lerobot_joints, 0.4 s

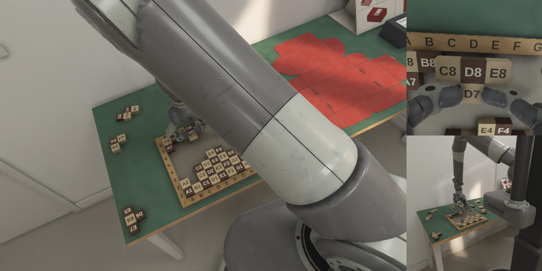R joints -38 50 -26 109 30 35 62, 552 141 47, 1 -2 -100, 9 -100 2, 21, tips 0 -26 159, 30 94 176, 0 19 161, -30 95 176. Torso joints 818. Base. Camera 43 188 775, 55 -9 -83, -33 -94 -12
{"j1.pos": -38.0, "j2.pos": 50.0, "j3.pos": -26.0, "j4.pos": 108.5, "j5.pos": 30.2, "j6.pos": 34.9, "j7.pos": 61.8, "grip.pos": 14, "thumb_x.pos": 0.0, "thumb_y.pos": -25.7, "thumb_z.pos": 158.8, "index_x.pos": 30.3, "index_y.pos": 94.3, "index_z.pos": 176.2, "middle_x.pos": 0.0, "middle_y.pos": 18.7, "middle_z.pos": 160.7, "ring_x.pos": -30.3, "ring_y.pos": 95.5, "ring_z.pos": 176.2, "t1.pos": 818.0, "forward.pos": 0.0, "left.pos": 0.0, "turn_left.pos": 0.0}

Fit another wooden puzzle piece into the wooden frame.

{"j1.pos": -36.1, "j2.pos": 50.3, "j3.pos": -23.9, "j4.pos": 109.4, "j5.pos": 32.9, "j6.pos": 31.4, "j7.pos": 60.3, "grip.pos": 4, "thumb_x.pos": 0.0, "thumb_y.pos": -17.9, "thumb_z.pos": 155.3, "index_x.pos": 30.3, "index_y.pos": 94.2, "index_z.pos": 176.3, "middle_x.pos": 0.0, "middle_y.pos": 6.7, "middle_z.pos": 154.5, "ring_x.pos": -30.3, "ring_y.pos": 95.1, "ring_z.pos": 176.4, "t1.pos": 818.1, "forward.pos": 0.0, "left.pos": 0.0, "turn_left.pos": 0.0}
